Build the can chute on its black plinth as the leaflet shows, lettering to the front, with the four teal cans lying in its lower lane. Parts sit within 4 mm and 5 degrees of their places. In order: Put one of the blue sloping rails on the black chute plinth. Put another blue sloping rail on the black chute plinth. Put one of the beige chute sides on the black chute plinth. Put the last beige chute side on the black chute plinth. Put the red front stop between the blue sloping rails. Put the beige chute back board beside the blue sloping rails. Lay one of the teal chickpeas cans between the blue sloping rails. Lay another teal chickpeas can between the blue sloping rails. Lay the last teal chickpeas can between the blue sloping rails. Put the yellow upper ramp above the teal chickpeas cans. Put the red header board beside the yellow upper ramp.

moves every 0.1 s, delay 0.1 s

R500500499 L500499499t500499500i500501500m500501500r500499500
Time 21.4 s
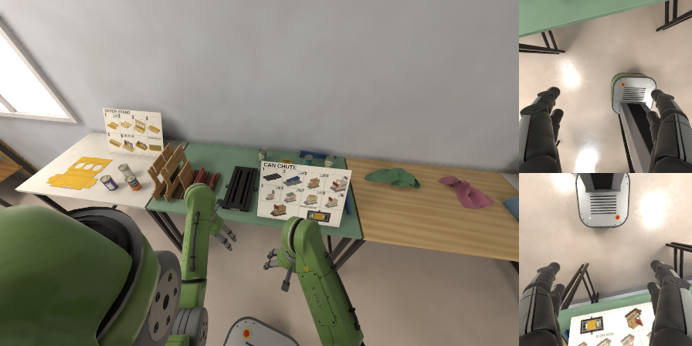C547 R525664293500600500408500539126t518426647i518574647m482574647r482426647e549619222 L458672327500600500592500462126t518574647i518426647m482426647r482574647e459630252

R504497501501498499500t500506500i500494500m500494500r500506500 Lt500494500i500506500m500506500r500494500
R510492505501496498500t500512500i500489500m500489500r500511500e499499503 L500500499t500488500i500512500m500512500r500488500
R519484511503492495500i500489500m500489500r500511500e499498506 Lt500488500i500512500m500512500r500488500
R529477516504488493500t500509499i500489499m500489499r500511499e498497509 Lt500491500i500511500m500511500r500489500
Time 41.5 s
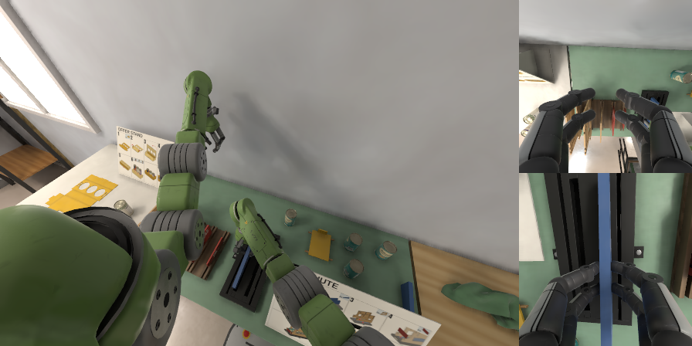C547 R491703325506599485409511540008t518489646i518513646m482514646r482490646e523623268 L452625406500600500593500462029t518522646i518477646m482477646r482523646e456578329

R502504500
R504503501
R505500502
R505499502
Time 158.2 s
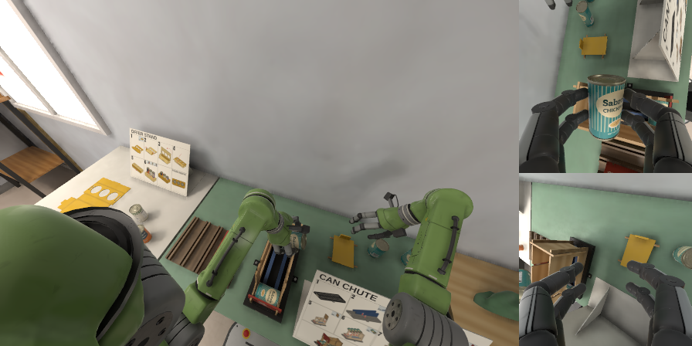C547 R598657324463591516592539494062t518461646i518539647m482539647r482461647e576612252 L525648310539592512471524407047t519532646i518469646m482468646r482531646e454625251

R549526503493502482500 L477504473502502516500
R549528502493502482500 L482510479502501513500
R548528502493502482500 L488513486501501508500
R544530502494502483500 L494512492500501504500
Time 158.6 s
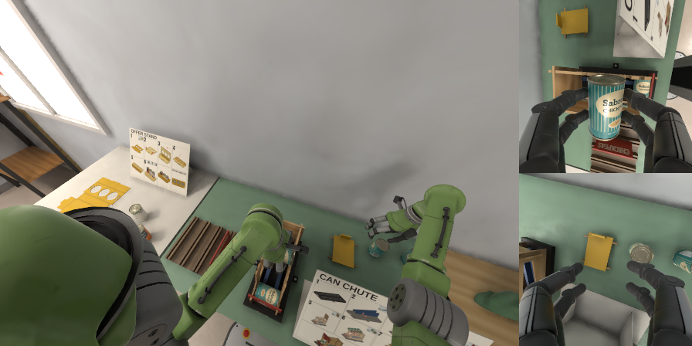C547 R619669324485599506598516488062t518461646i518539647m482539647r482461647e582614259 L517651301522597514466521409047t519532646i518469646m482468646r482531646e449623248

R538531502495501485500 L498509496
R525531501497501489500 L499505498
R512528500499500494500
R503521500500500497500
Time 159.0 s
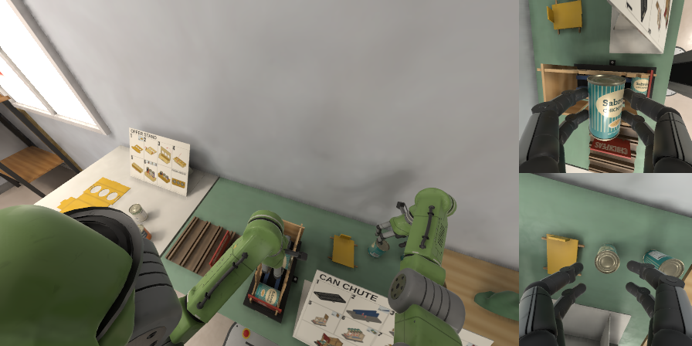C547 R631682324498600500599502486062t518461646i518539647m482539647r482461647e585616263 L516654300521597514465521409047t519532646i518469646m482468646r482531646e448623247

R499514499
R498507499
hold
R499499500
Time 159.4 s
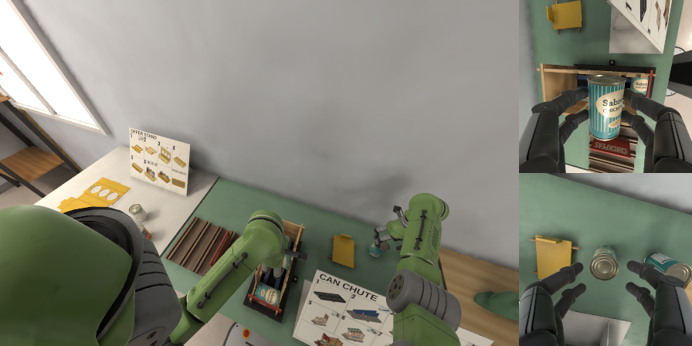C547 R631685324499600500599501486062t518461646i518539647m482539647r482461647e585617263 L516654300521597514465521409047t519532646i518469646m482468646r482531646e448623247

hold
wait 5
R498505500500500499500 L498502500500499500500
R497511501 L497505501
R497519501 L497506501
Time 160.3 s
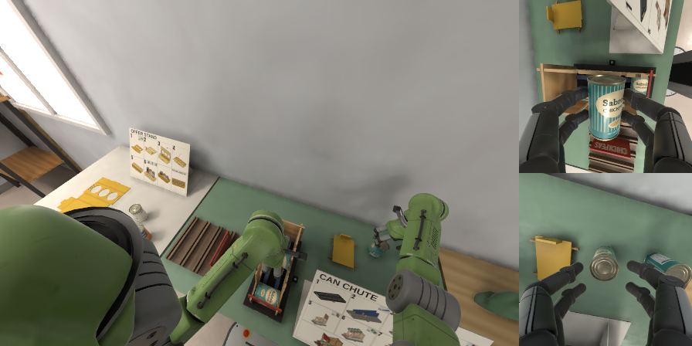C547 R631687325500600500599500486062t518461646i518539647m482539647r482461647e584618263 L516655301521597514465521408047t519532646i518469646m482468646r482531646e448624247

R499522501t500503501i500497500m500497500r500503500 L498505500
R499519500t500505501i500495500m500495500r500505500 L497504500
R499512499t500505500 L495503500
Rt500505500i500495500m500495500r500505500 L495502500
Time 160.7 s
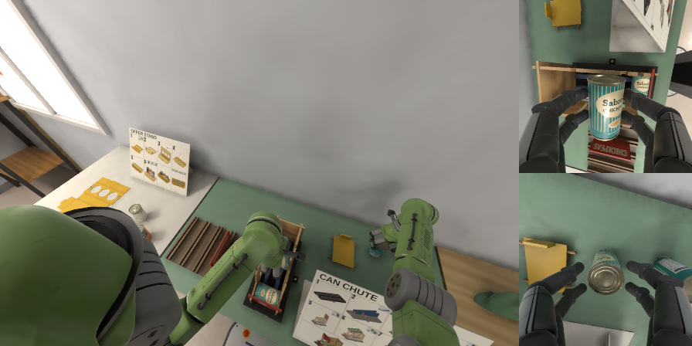C547 R631695325500600500599500486056t518464647i518536647m482536647r482464647e585619264 L515657301521597514466520408047t519532646i518469646m482468646r482531646e447625246

R499501498t500506500i500495500m500495500r500505500 L496502500
Ri500495500m500495500r500505500 L498503499501500502500
Rt500505500i500495500m500495500r500505500 L500505499502500504500
Rt500506500i500495500m500494500r500505500e500498501 L502506498502500505500e505506508
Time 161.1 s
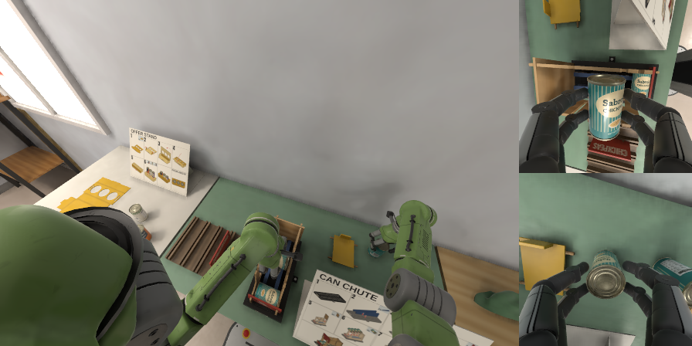C547 R631696325500600500599500486044t518470647i518531647m482531647r482469647e585619264 L514659301519597515465521409047t519532646i518469646m482468646r482531646e447625246

Rt500506500i500495500m500494500r500505500 L503507498502500506500
Rt500501500i500498500m500494500r500505500 L504509498503500507500
Rt500504499i500495499m500495499r500504499 L503512497503500506500
Rt500512496i500485496m500484495r500514496 L502514498500500504500
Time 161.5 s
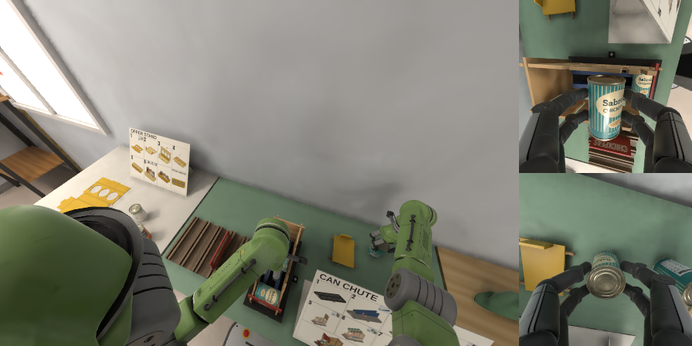C547 R631696325500600500599500486040t518472647i518529647m482528647r482473647e585619264 L516663301510598518463521409047t519532646i518469646m482468646r482531646e449627249

Rt500516495i500479494m500479493r500520494 L501516499497500503500
Rr500519494 L500522500494500502500
Ri500481494 L500528500493500502500
L499532500492500503500
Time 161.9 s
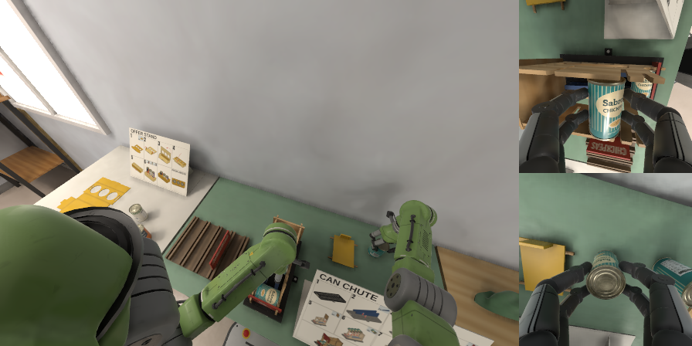C547 R631696325500600500599500486037t518474647i518527647m482527647r482474646e585619264 L516671301505599513463514408047t519532646i518469646m482468646r482531646e451629251

L500532501492500503500
L500531501493500503500
L500529500495500502500
L499524499497500501500
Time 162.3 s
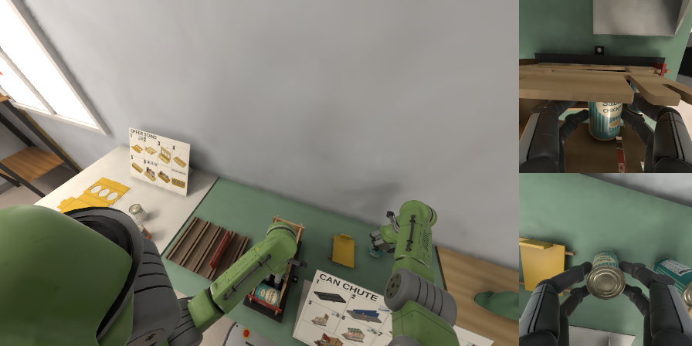C547 R631696325500600500599500486037t518474647i518527646m482527647r482474646e585619264 L516685301500600502462502407047t519531646i518469646m482468646r482531646e455631253

L499519499
L499514499
L499512499
L499509499
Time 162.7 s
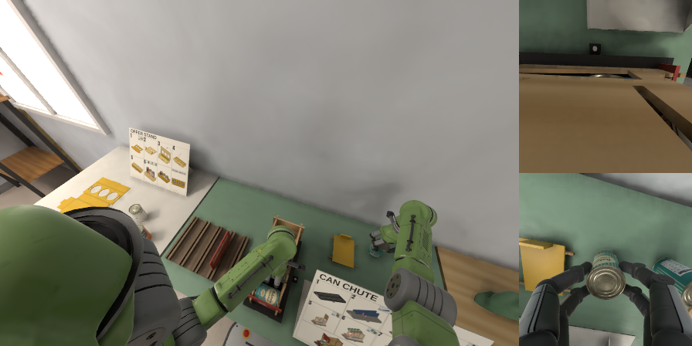C547 R631696325500600500599500486037t518474647i518527646m482527647r482474646e585619264 L516693301500600500462500407047t519531646i518469646m482468646r482531646e455633253

L499507499
hold
hold
R498491500 Lt500486497i500520495m500520495r500480495
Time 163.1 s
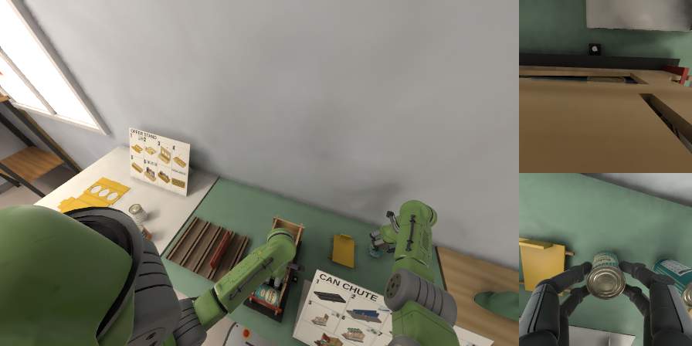C547 R631696325500600500599500486037t518474647i518527646m482527647r482474646e585619264 L516695301500600500462500407047t519531646i518469646m482468646r482531646e455634253

R495483499501500501500 L499501499t500495499i500507499m500507499r500493499
R484472498503499506500 Lt500501500i500499500m500499500r500501500
R471466495505499511500t500515495i500480493m500479493r500519493 L498500499t500501500i500499500m500499500r500501500
R463464495506499514500t500517494i500477492m500477492r500522492 L498493499t500502500i500498500m500498500r500501500
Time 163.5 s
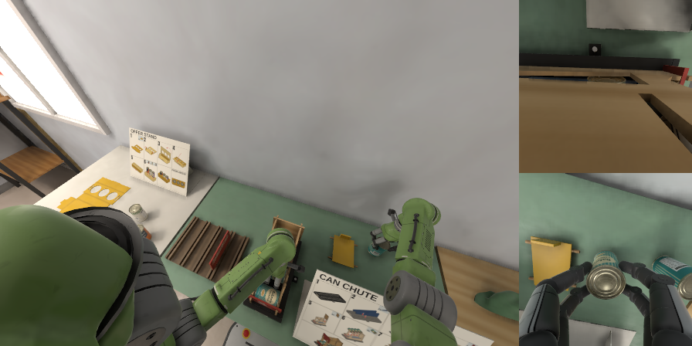C547 R626688325495600503599505487036t518474647i518527646m482527647r482474646e582619260 L517695301500600500462500407050t519533646i518467646m482467646r482533647e455634253

R459466494506498516500t500519494i500475491m500474491r500524491 L499484499t500500499i500500499m500500499
R457467494507498517500t500519493i500474490m500473490r500525490 L499470499502500499500t500503500i500497500m500497500r500503500
R456468494507498517500 L499459498505500498500
R455469494507498518500 L499451498508500497500r500503500
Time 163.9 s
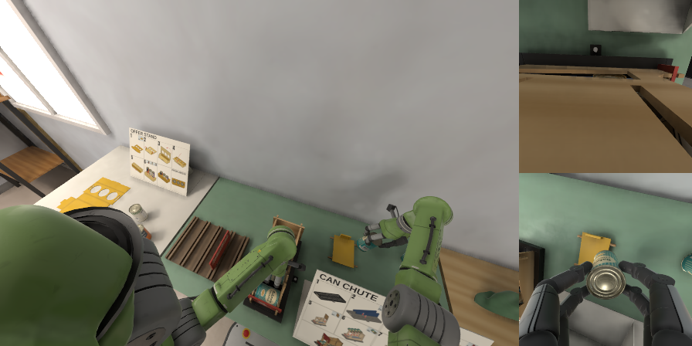C547 R609674323474596513596527491036t519475646i518527646m482526646r482475646e577617253 L516687301501600502462503407053t519535646i518466646m482465646r482534646e454630252

R455468494507498518500 L499447497509501497500r500502500
R455469494507498518500 L498448497509501497500i500499500
R456469494507498518500e490495487 L499453498508500497500t500503500i500497500m500497500r500503500
R456470494507498518500e495500493 L504461502505500495500t500505500i500494500m500494500r500506500e500493501
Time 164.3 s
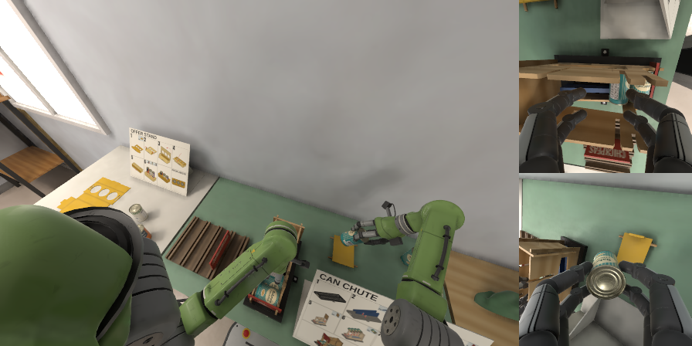C547 R590662322453585522587549498036t519475646i518527646m482526646r482475646e572614246 L516666301506599515462516409057t519537646i518464646m482464646r482536646e450625250

R457470495507498518500 L510469506502500493500t500505500
R461474495506498516500 L519477511499499489500
R467477496505498514500 L527481516497499485500
R476484497504498510500 L530484518497499482500
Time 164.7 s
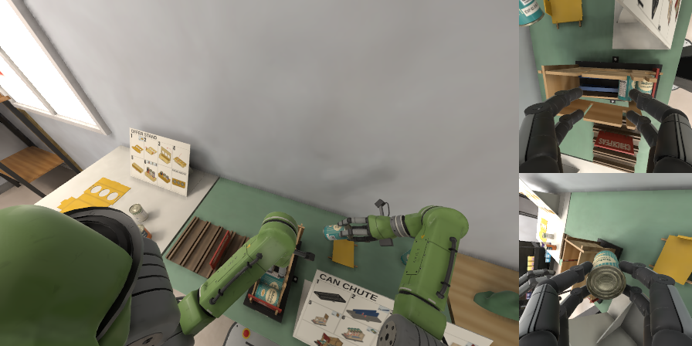C547 R574650320435571528575566505036t519475646i518527646m482526646r482475646e567614241 L523654304519597517465522409067t519542646i518459646m482458646r482542646e455624253

R484490498502499507500 L531486518497498481500
R492494499 L531486518497498481500
L531487518497499481500
R499499499 L531487518497499481500
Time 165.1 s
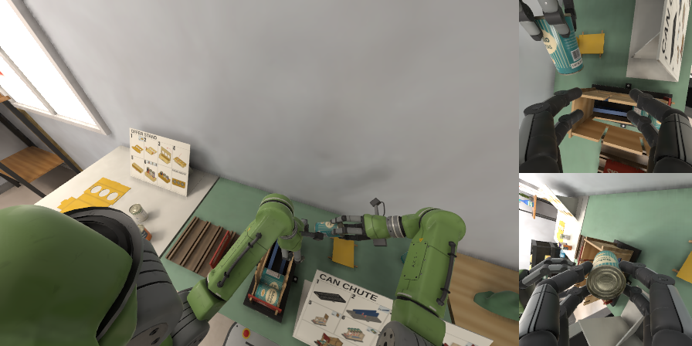C547 R568646320430565529569572508036t519475646i518527646m482526646r482475646e566614240 L536648312542590512473525407068t519542646i518458646m482458646r482542646e460626257

L530487518497498481500
L527488516497498483500
Ri501473490m501473490r501525491 L522491512498499486500
L515493508499499490500
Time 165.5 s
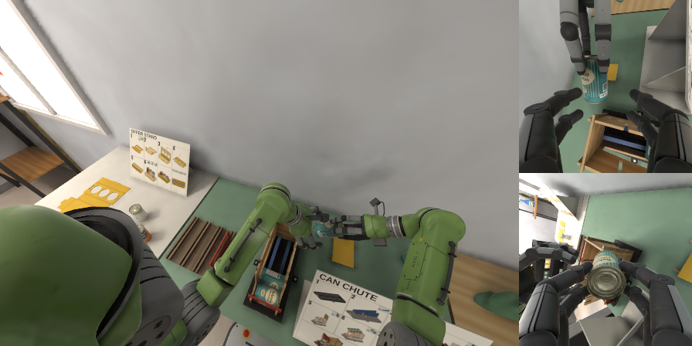C547 R568646320429565529569572508036t519475646i518527646m482526646r482475646e566614239 L549642319562578509482526405068t519542646i518458646m482458646r482542646e464628262

L509496505499500493500
R499499499501500500500 L504498502500500496500
Ri501473490m501473490r501525491
Ri501473490m501473490r501525491
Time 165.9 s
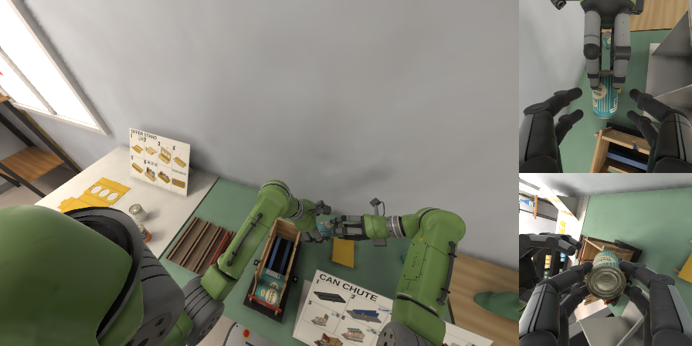C547 R568646320429564530569572508036t519475646i518527646m482526646r482475646e566614239 L553641321569572508484526405068t519542646i518458646m482458646r482542646e465628262

Ri501473490m501473490r501525491
Rt499518494i501473490m501473490r501525491 L500500499t500499500i500501500m500501500r500499500
Ri501473490m501473490r501525491 L503504499
Ri502473490m502473490r502525491 L508509500501501500500e504506502
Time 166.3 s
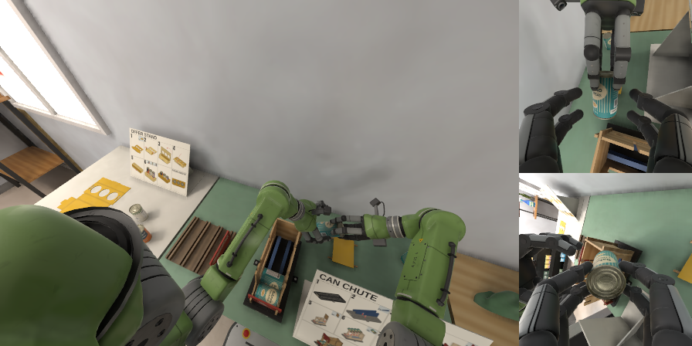C547 R568646320429564530569572508036t519475646i518527646m482526646r482475646e566614239 L554642321569572508484526405067t519541646i518459646m482458646r482542646e465629263

Ri502473490m502473490r502525491e501501501 L513515500e505508505
Ri502473490m502473490r502525491 L516517501t500497500i500503500m500503500r500497500
R500498499i502473490m502473490r502525491 L513513501t500495500i500505500m500505500r500495500
Ri502473490m502473490r502525491 L508509500i500505500r500495500
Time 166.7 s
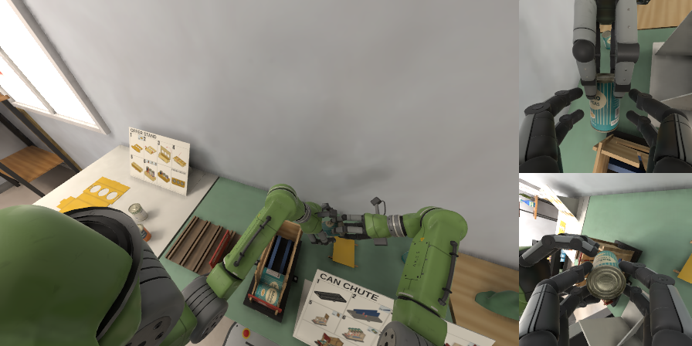C547 R568645320430564530569572508036t518475646i518527646m482526646r482475646e566613239 L560647321569572508483527405062t519539646i518461646m482461646r482539646e467630264

Ri502473490m502473490r502524491 L503504499t500495500i500505500m500505500r500495500
Ri502473490m502473490r502524491 Lt500495500i500505500m500505500r500495500
Ri502473490m502473490r502524491 Lt500495500i500505500m500505500r500495500
Ri502473490m502473490r502525491 L499500499t500495500i500505500m500505500r500495500
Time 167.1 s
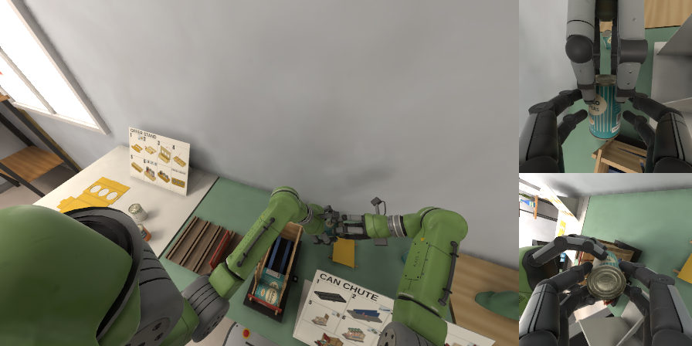C547 R568645320429564530569572508036t518475646i518527646m482526646r482475646e566613239 L561648321569572508483527405051t519533646i518466646m482466646r482534647e467630265

Ri502473490m502473490r502525491 Lt500495500i500499500m500505500r500495500
Ri502473490m502473490r502524491 Lt500497499i500505499r500495499
Ri502473490m502473490r502524491 Lt500490498i500516497m500515497r500485497
Ri502473490m502473490r502524491 Lt500484495i500527493m500525493r500476493
Rt499514496i501479493m501479493r501519494 Lt500482495i500529492m500528492r500473492
Rt500505499i501493499m501493499r501507499 Lm500527492
R499499499t500499500i500501500m500501500r500499500 Li500527492
Rt500499500i500501500m500501500r500499500 Lt500482495
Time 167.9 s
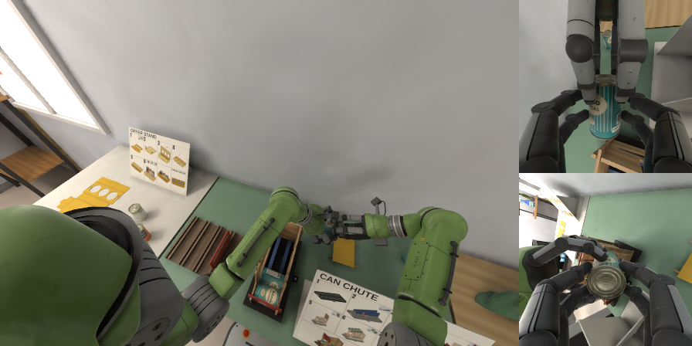C547 R568645320429564530569572508039t519474647i518529647m482528647r482474646e566613239 L561648321569572508483527405047t519530646i518468646m482468646r482531646e467630264

Rt500498500i500501500m500501500r500498500
Rt500498500i500501500m500501500r500498500
Rt500494500i500505500m500505500r500494500
Rt500489500i500512499m500511499r500488500
Rm500512499r500490500
Ri500506500m500507500r500493500
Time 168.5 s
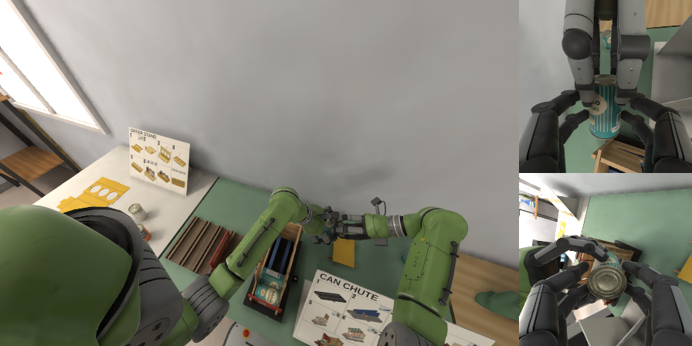C547 R568645320429564530569572509055t519465647i518536647m482536647r482466646e566613239 L561648321569572508483527405047t519530646i518468646m482469646r482531646e467630264

Ri500501500m500502500
Rm500499500
Ri500499500
hold
Rm500499500
hold
R500498498
R506493496
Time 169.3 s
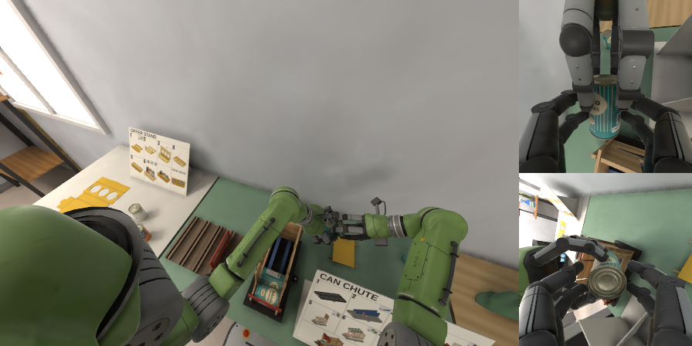C547 R568645320429564530569572509062t519461647i518539646m482539646r482462646e566613239 L561648321569572508483527405047t519530646i518468646m482469646r482531646e467630264

R512488494
R520483491
R529483490499500498500 L498499499
R539492492498501494500 L494498498501501502500
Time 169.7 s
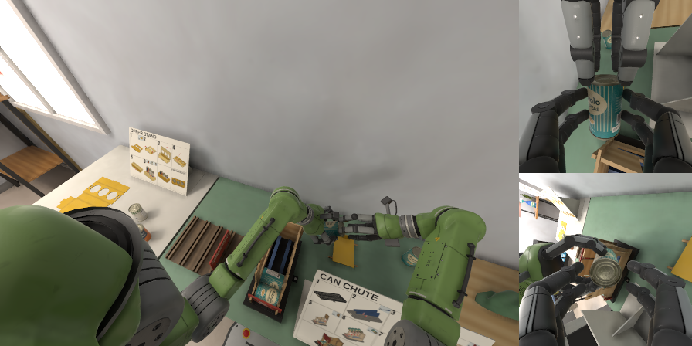C547 R576639316430565530570571508062t519461647i518539646m482539646r482462646e570608240 L561648321569572508483527405047t519530646i518468646m482469646r482531646e467630264

R546504495497502490500 L487497496501501505500
R549514498496502488500 L476497493501501510500
R551519499496502486500 L466497491502501514500
R551521500496503485500 L460496490503501517500
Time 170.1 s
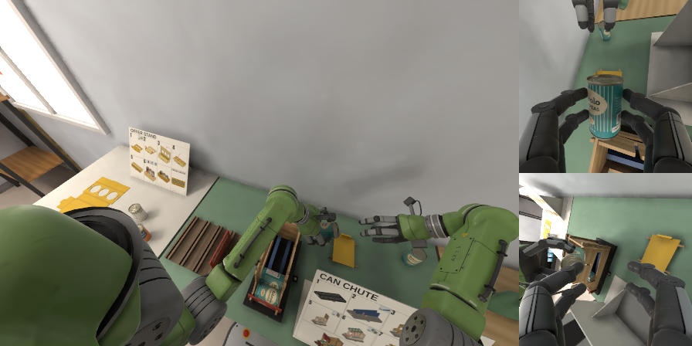C547 R597644315441576527580560503062t519461647i518539646m482539646r482462646e578605245 L552648319559580509478527406047t519530646i518468646m482469646r482531646e465628262

R550521500496503484500 L458496489503501518500
R550522499496503484500 L457497489502502518500
R550522500496503484500 L457498489502502518500
R550522500496503484500 L460500490502501518500
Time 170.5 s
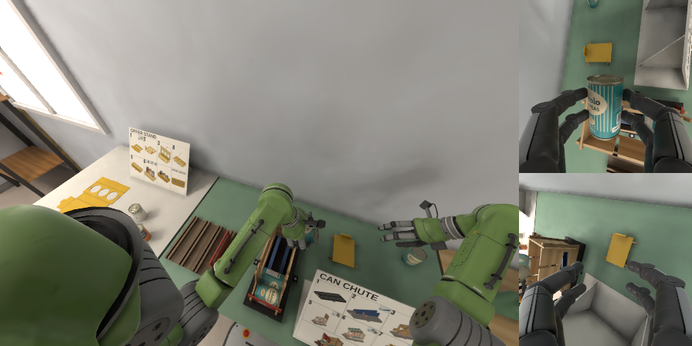C547 R619654315459588524590543496062t519461647i518539646m482539646r482461646e587608250 L534647316539591512470525408047t519530646i518468646m482469646r482531646e461624259

R550522501497503484500 L464503491502501516500
R550523501497503484500 L472508493501501512500
R550523500497503483500 L482512495500501508500
R550523500496503483500 L491512497500500505500
